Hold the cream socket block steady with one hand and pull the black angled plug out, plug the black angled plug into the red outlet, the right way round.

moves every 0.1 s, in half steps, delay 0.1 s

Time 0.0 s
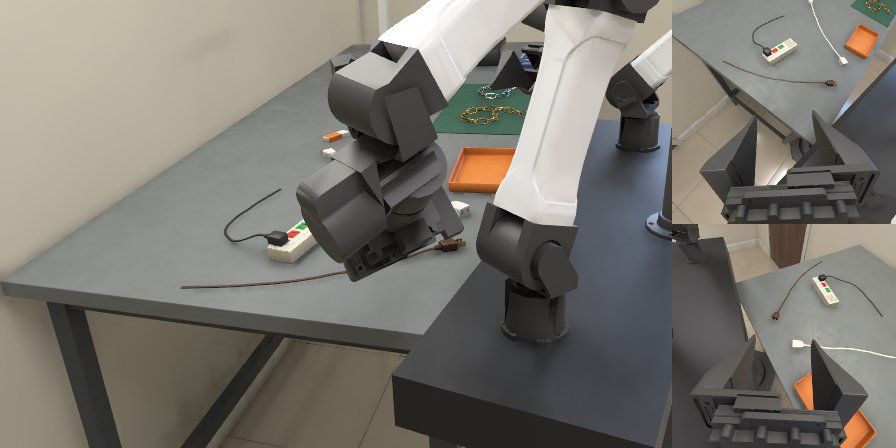C524 R567572528436558450438500579075 L503572435491566575590473535075

hold
L499500504500504502500
L498502508498510508500
L495502515495518513500
L492504521494526519500
L489504526493532523500
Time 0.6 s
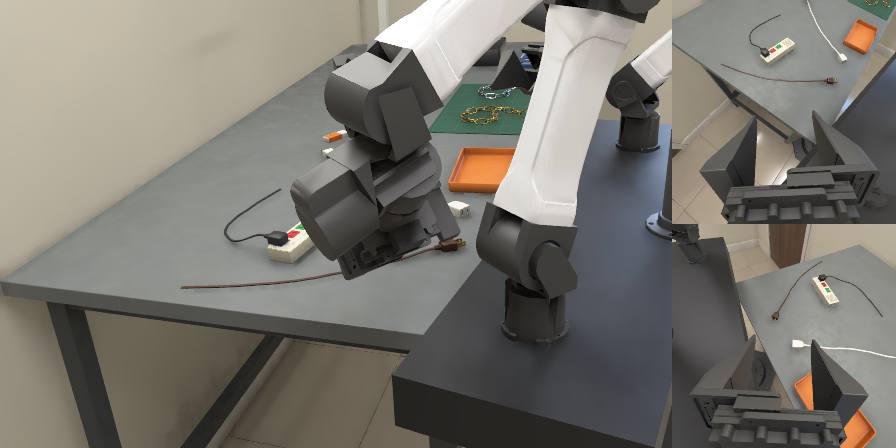C524 R567572528436558450438500579075 L503573436493566574593477529075

L488504528493532523500
L490504529493532523500
L491504527495532524500
L489506526495534524500
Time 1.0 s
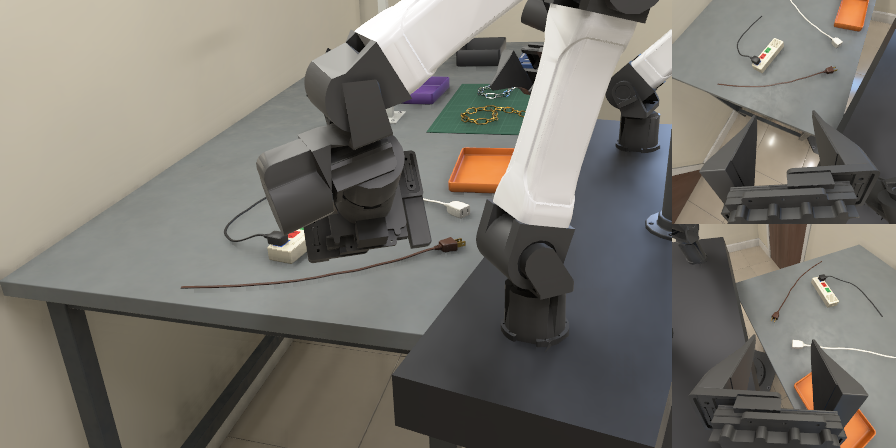C524 R567572528436558450438500579075 L502574442499569572599493508075

L488506528495534524500
L490508529495532524500
L490508529495532524500
L488508528495534524500
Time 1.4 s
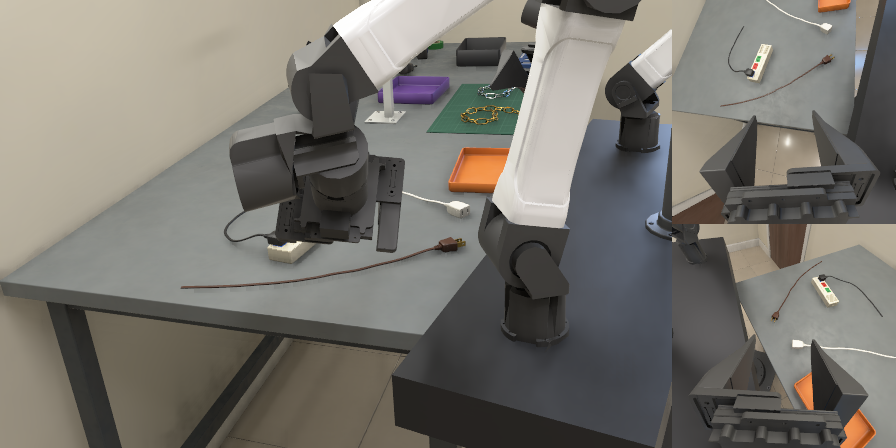C524 R567572528436558450438500579075 L501575447505571570598508485075

L488508528495534524500
L488508528497534524500
L489508526497534524500
L489508526497534524500
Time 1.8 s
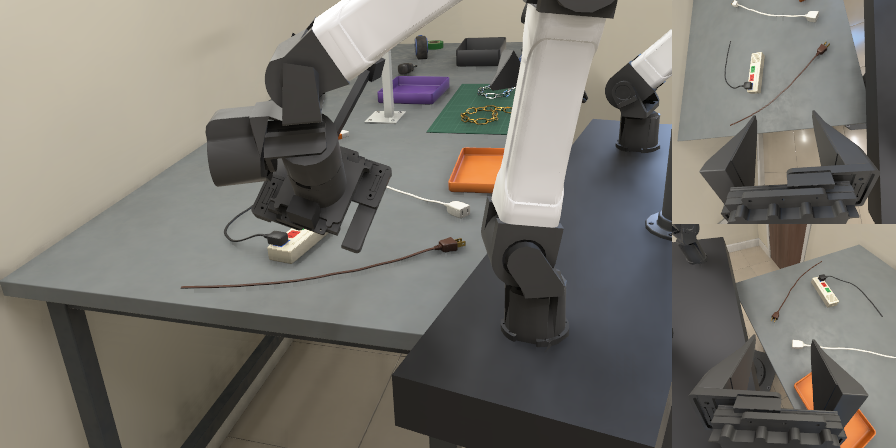C524 R567572528436558450438500579075 L499577452510574566590522462075

L488508528497534524497
L488510528498534522500
L490510529500534522500
L490510529500534522500
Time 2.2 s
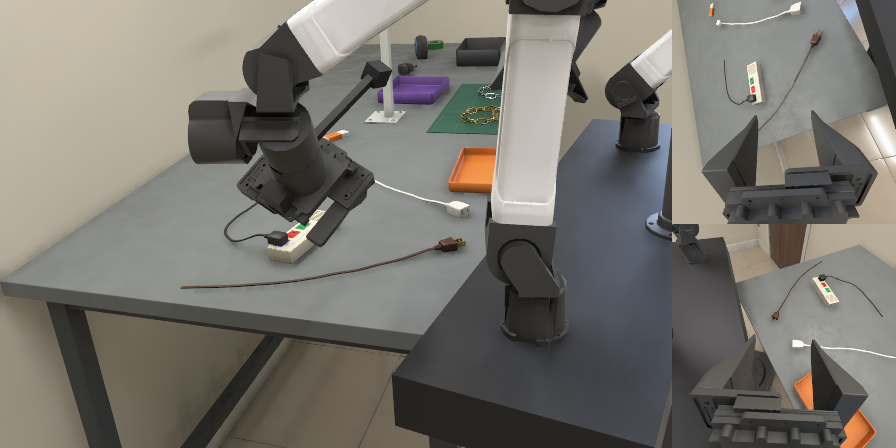C524 R567572528436558450438500579075 L498578457514577562574534442072

L488510528499536524500
L486512528500536522500
L489512526500534522500
L488512528500534522500
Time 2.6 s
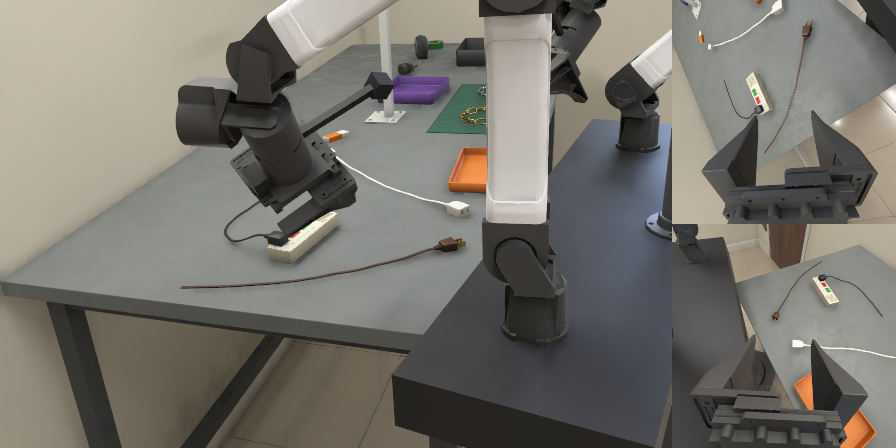C524 R567572528436558450438500579075 L496580463517579559552543427072

L488512528502534523500
L486512528502536523500
L488512528502536523500
L488512528502536521500
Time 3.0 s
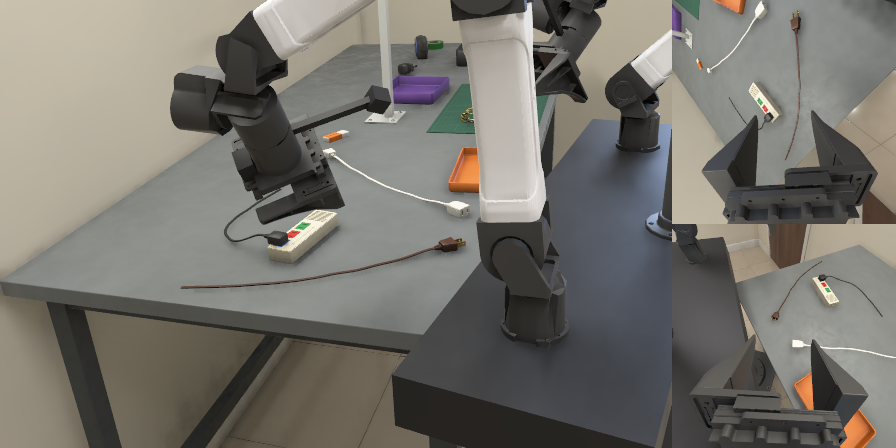C524 R567572528436558450438500579075 L495582468519581555527549417072

L490514529502536521500
L488514528502536521500
L488514528502536521500
L488514528502536521500
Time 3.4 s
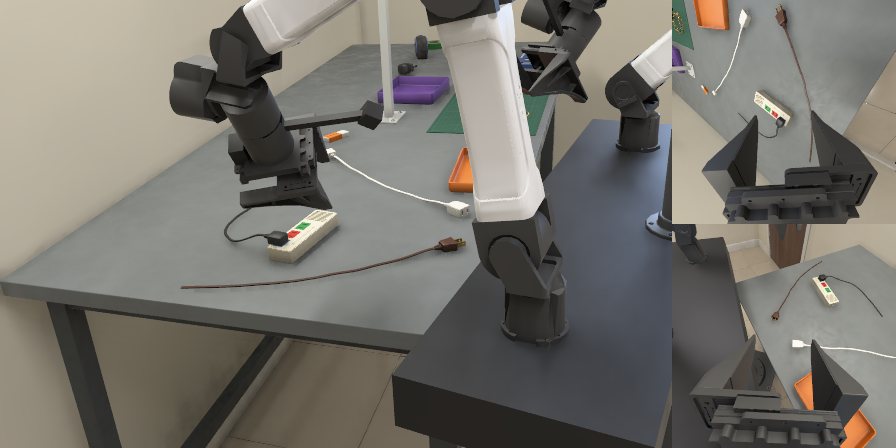C524 R567572528436558450438500579075 L493585473521583551499553415072

L491514527502536521500
L490514529502536519500
L488514528502536519497
L488516528502536519500
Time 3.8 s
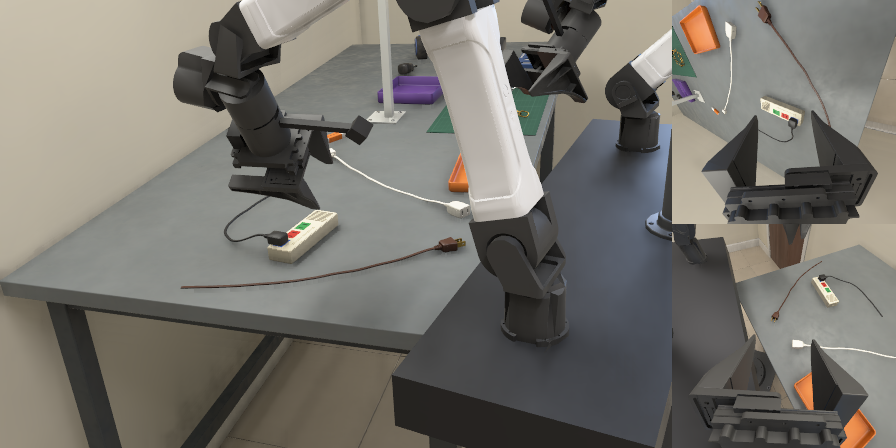C524 R567572528436558450438500579075 L492587477522585548474552419072

L491516527502536519500
L493516527502536519500
L493516527503536517500
L493516527505538517500
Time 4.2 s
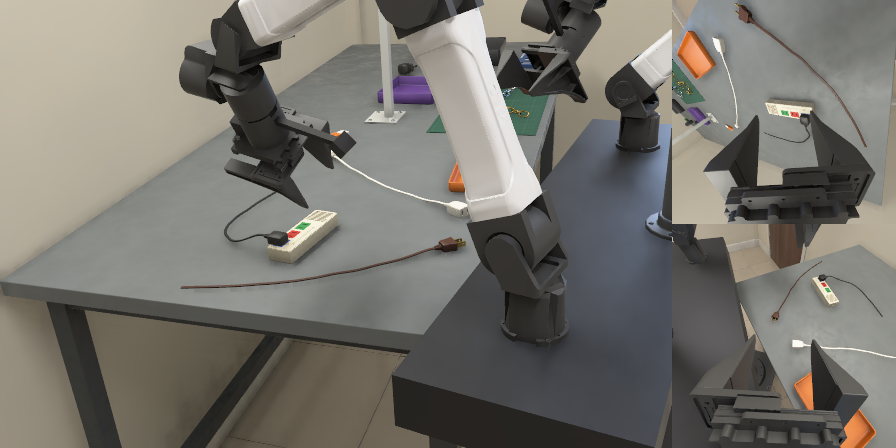C524 R567572528436558450438500579075 L490589483522587544449549429069

L491516527505538517500
L493516527502538519500
L491516527502536519500
L493518527505536517500
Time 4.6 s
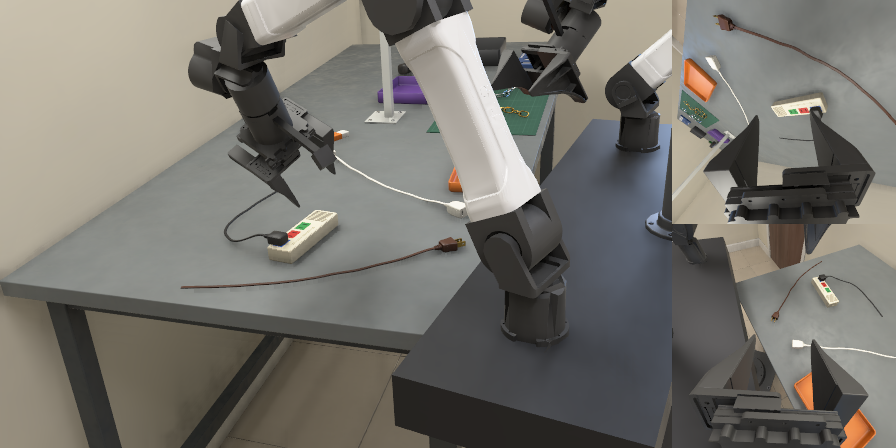C524 R567572528436558450438500579075 L488592489522589541425542449069

L491518527505536517500
L490518529505538517500
L490518531505538517500
L492518529505538517500
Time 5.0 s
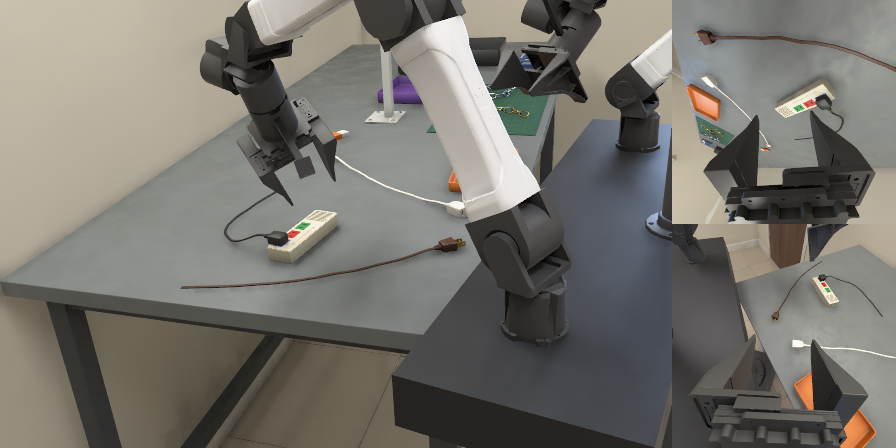C524 R567572528436558450438500579075 L487595494522590538410534471069

L493518527505536517500
L490518529505536517500
L488520528505538517497
L488520530505538517500
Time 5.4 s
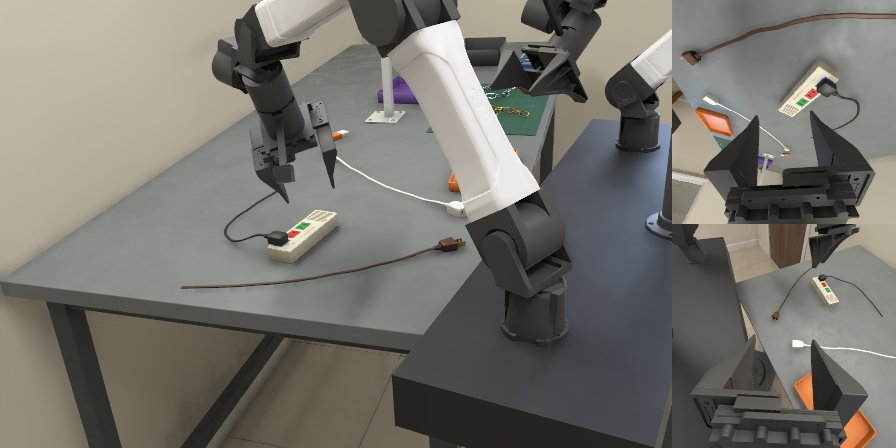C524 R567572528436558450438500579075 L485599499521591536403524496069

L490520531505538517500
L490520531507538516500
L490520531507538516500
L488520528505536515500
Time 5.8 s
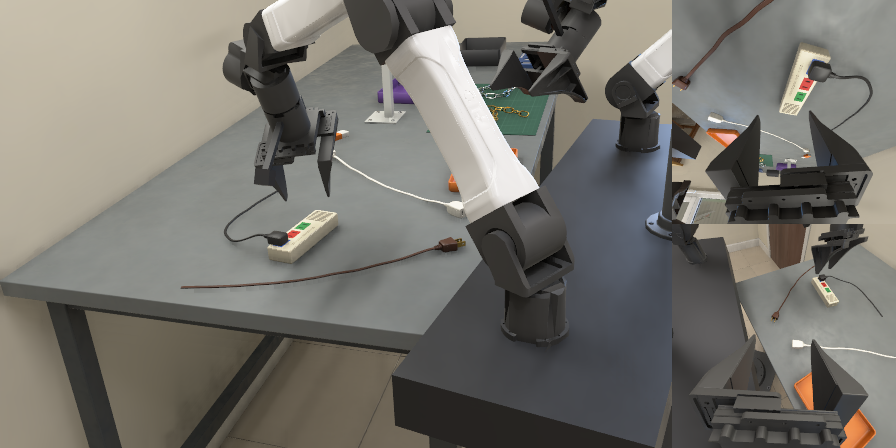C524 R567572528436558450438500579075 L484602504520592534403513523066

L491518527505532515500
L491516523506526513500
L494512519504522511500
L495510513501514506500
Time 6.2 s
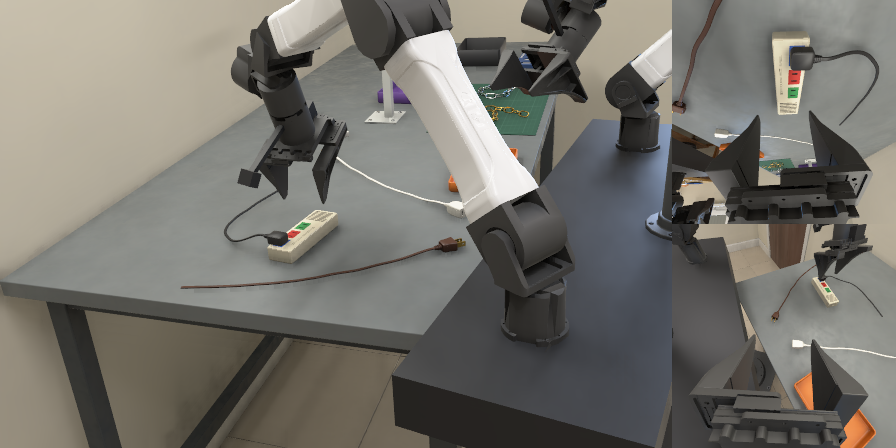C524 R567572528436558450438500579075 L482605509519592533410503543066

hold
hold
hold
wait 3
L500516502
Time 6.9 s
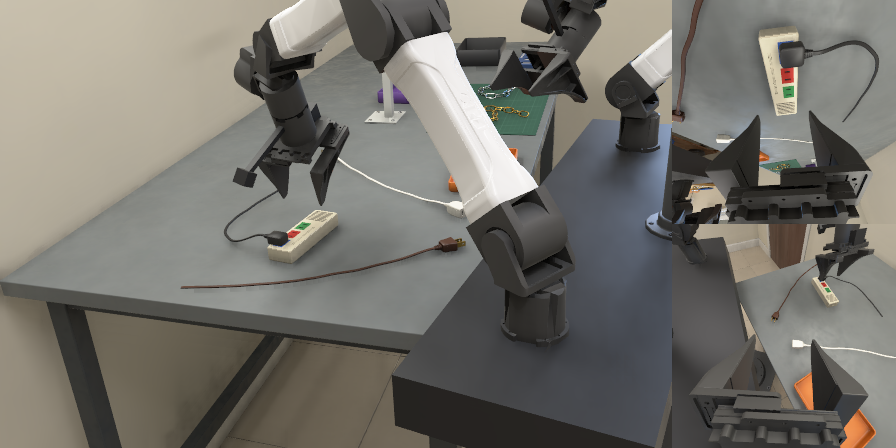C524 R567572528436558450438500579075 L481606511518593533412500548066

L499528504498502500500
L499544506496502499500
L500556508494500499500
L500560510494500499500
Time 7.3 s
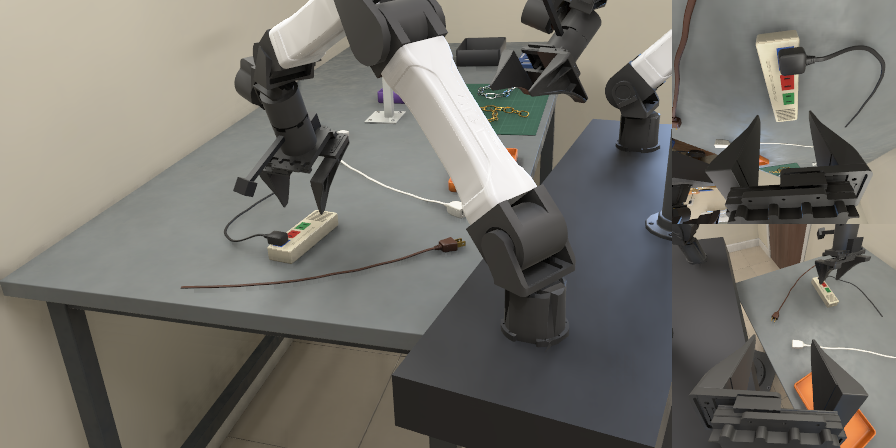C524 R567572528436558450438500579075 L481611511519593531413501549066

L498558510496500499500
L498544508
L498530508498500502500
L499518504
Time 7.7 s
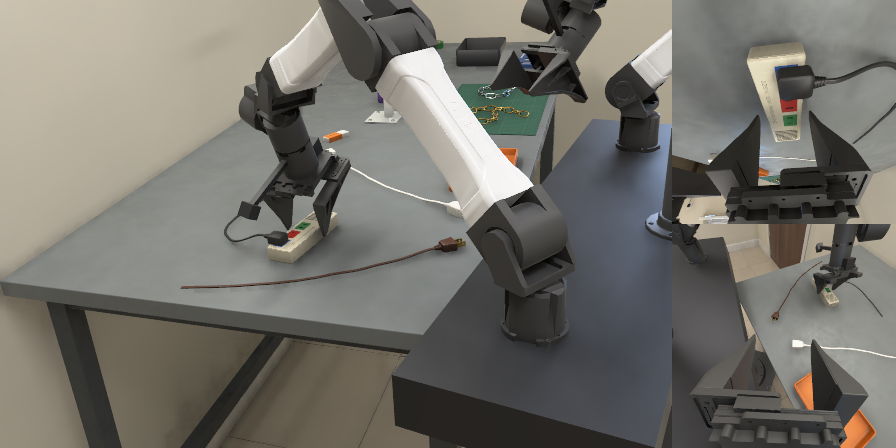C524 R567572528436558450438500579075 L481620513520594529413503549066

hold
hold
L502508500
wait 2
L500508500500500500486
hold
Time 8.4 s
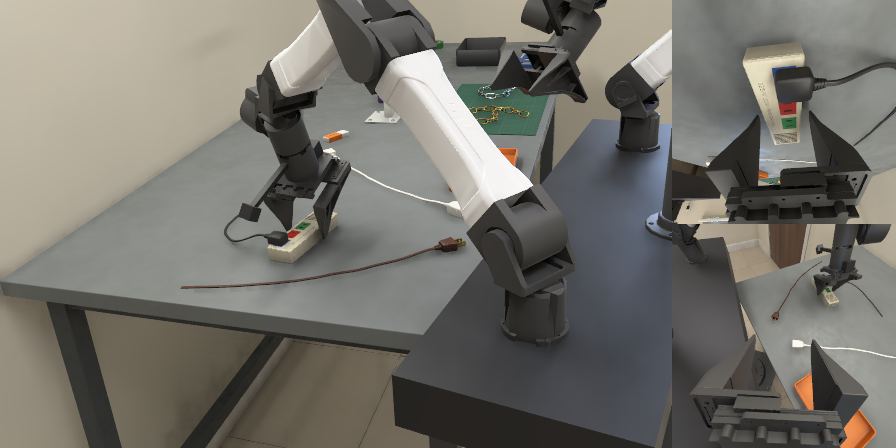C524 R567572528436558450438500579075 L481622513519594529413503549066

hold
hold
L502508498498500500460
L502508498498500500460
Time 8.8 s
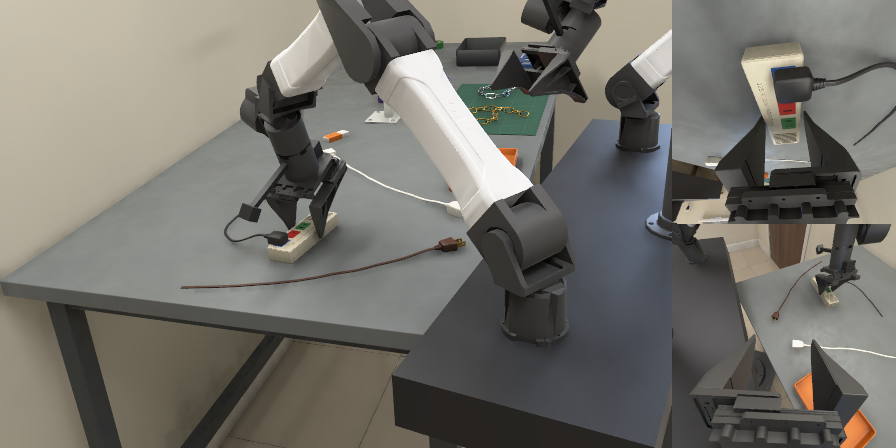C524 R567572528436558450438500579075 L481622513519594529413503549044

L502508498498500500490
L502508500498500500490
L500508500498500500490
hold
L511506504
L522506511498496500500
L537506520498492500500
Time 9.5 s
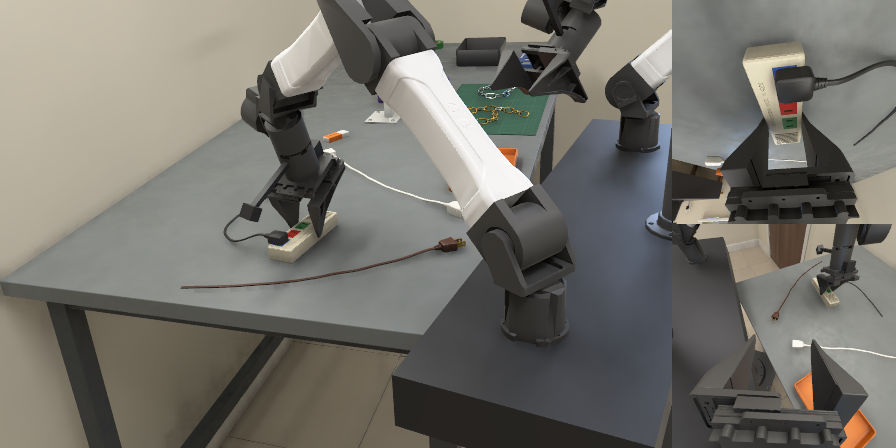C524 R567572528436558450438500579075 L481622514519594529413503549044

L554504527498488498500
L563504531498486498500
L567502534498484498500
L565502531498484498500
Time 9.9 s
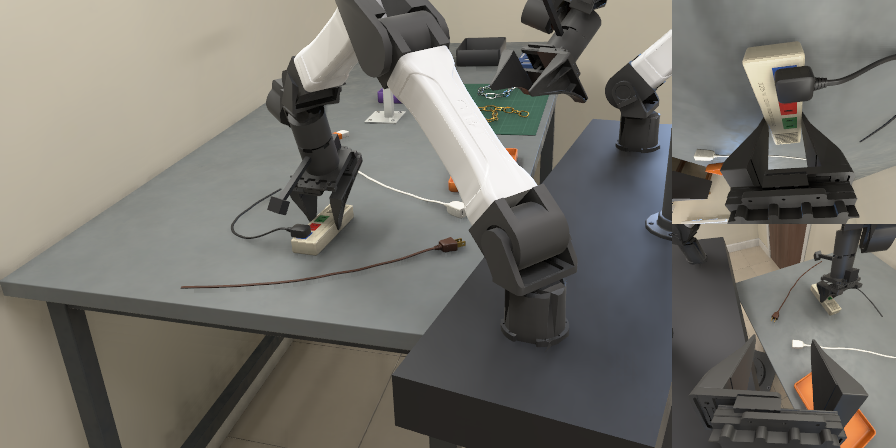C524 R567572528436558450438500579075 L490622520516594530409502541044

L561502530498484498500
L555502529499484496500
L551502529501486496500
L542502527500488498500
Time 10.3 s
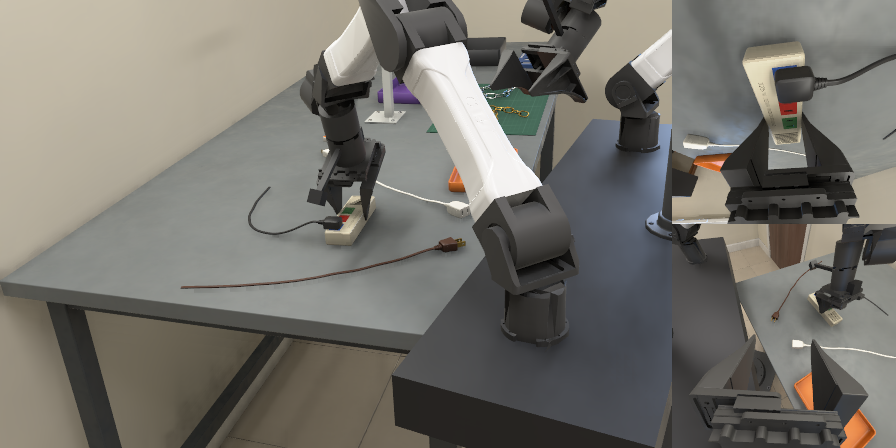C524 R567572528436558450438500579075 L501622525513594531405503530044

L532502523502490498500
L521502516
hold
L502504502500498498522
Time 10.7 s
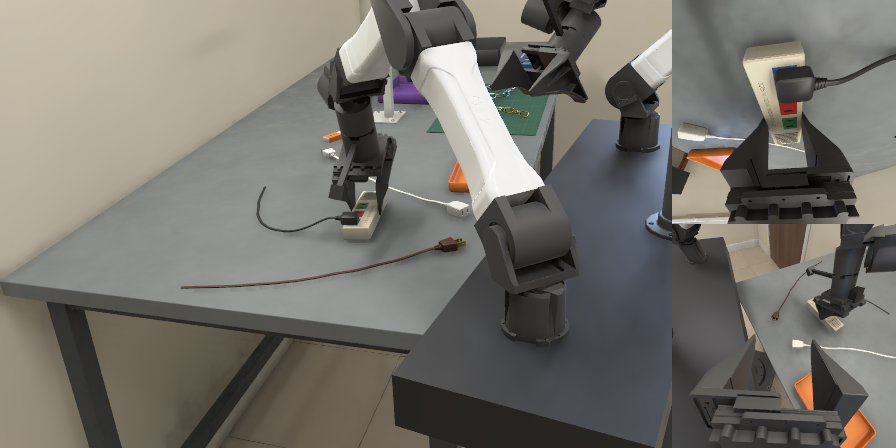C524 R567572528436558450438500579075 L506622529511594532403503525044

L491508496
L493508495
L493508495
hold
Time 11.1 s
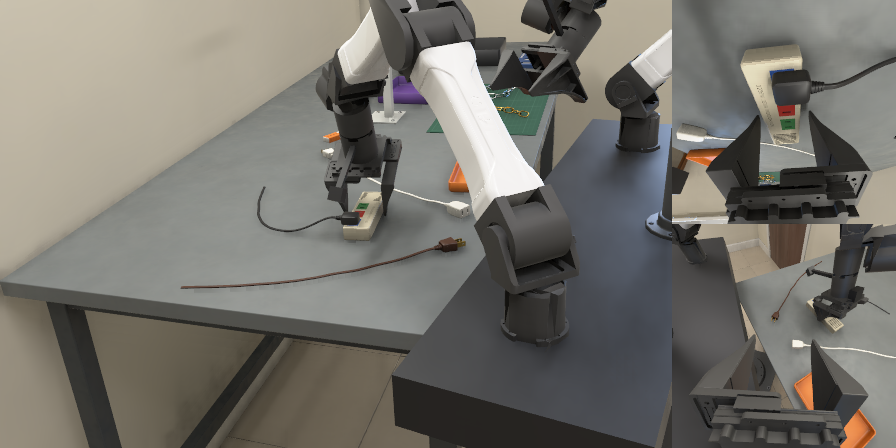C524 R567572528436558450438500579075 L504622528512594532403503524066

L498504498500500500500
hold
hold
hold
R496502501502496498500 L496482497
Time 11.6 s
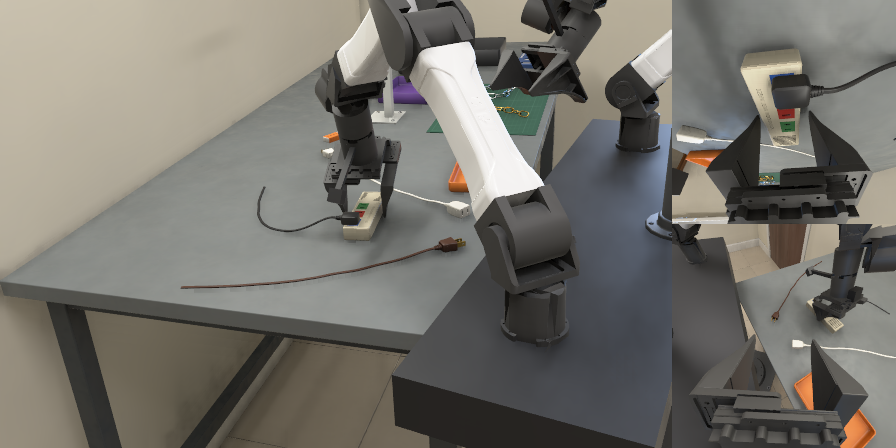C524 R567572528436558450438500579075 L504622528511594532403503524066

R487504504505490497500 L496460497
R472506509509482496500 L495438493498490500500
R457510512511476494497 L493426493498480500500
R442518515512474492500 L493436493496472499500
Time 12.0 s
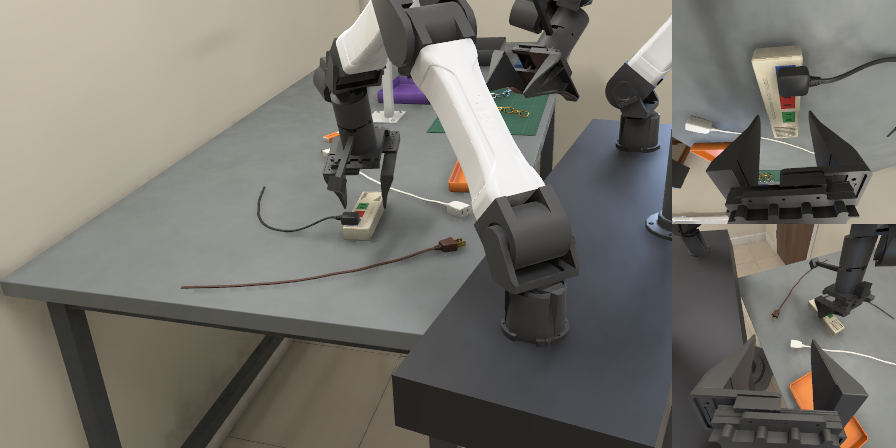C524 R563574529442562446432500573074 L504616526511595531402505520066

R434524515512474492500 L496456491494466501500
R430530513512476492500 L496472489494462501500
R429532510511478494500 L493476486494460501496
R427536508509478494500 L496476489494462499500
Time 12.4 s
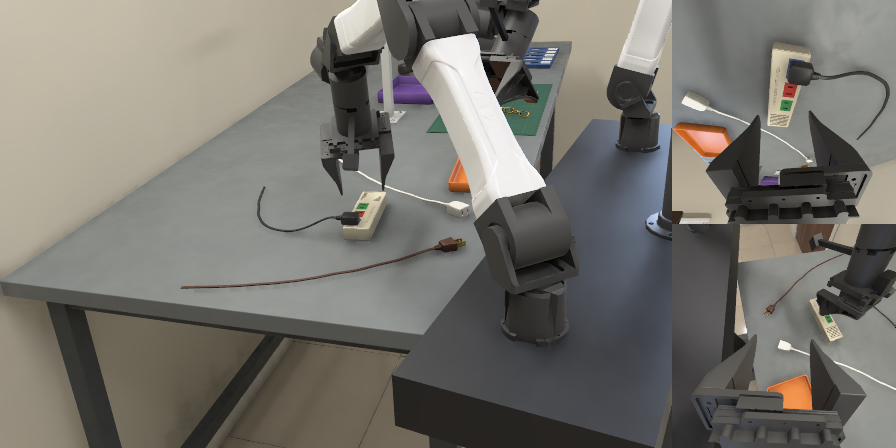C524 R550578532455568442420498560072 L503609524504596528400505497066

R428538504509478494500 L496476487494462499500
R431540501509480496500 L494476489496462501500
R431542499509482496497 L494476489497462504496
R431544499507482495500 L494478489497462504500
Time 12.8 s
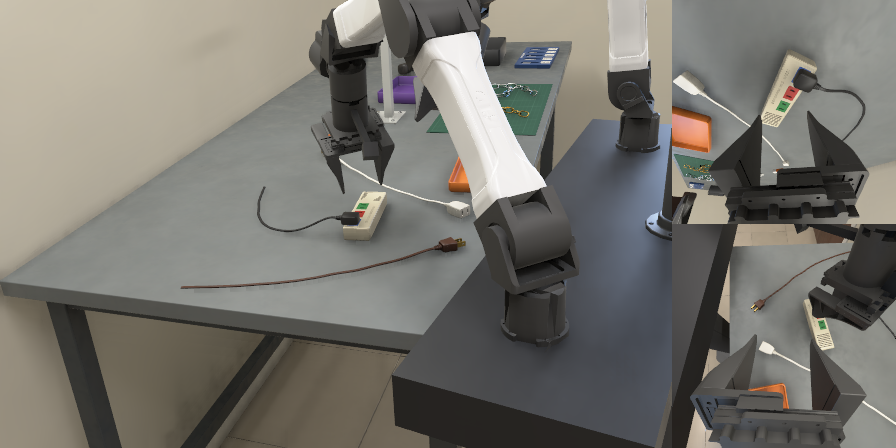C524 R536585532466573441413498548072 L503606521498597524404505471058

R431544497507482495500 L495480485498460502500
R434546493507482495500 L495484483496460501500
R437548490507484495500 L497484483496462501496
R437550488505484495500 L497486483497462504500
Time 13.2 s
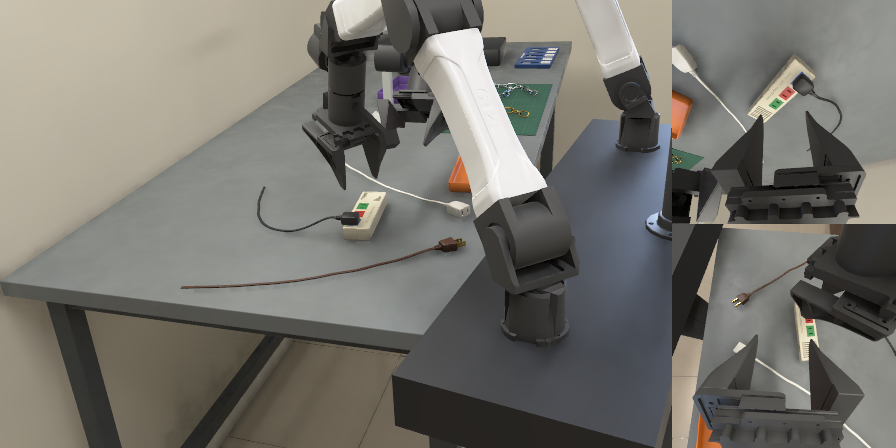C524 R522594532474576441407498538069 L502604519491598520415503447054

R440550486505486495497 L497484485499462504500
R443548487505486495500 L497484485499460504500
R449544488505488497500 L497484485499460504496
R459536490503490496500 L495486483499462504500
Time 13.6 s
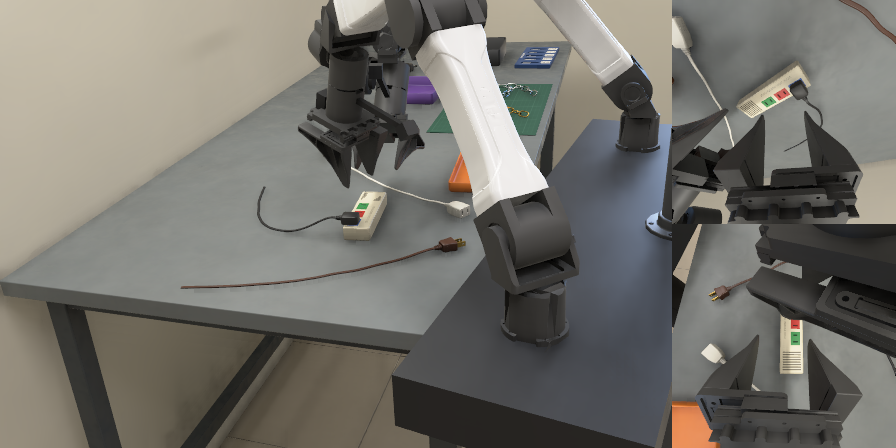C524 R512602529481579441405499530066 L502602517485597517430501429054

R471528490503492496500 L496488481501462504500
R485518495 L497488483501460504500
L497488483501460506496
L494488487503464507500
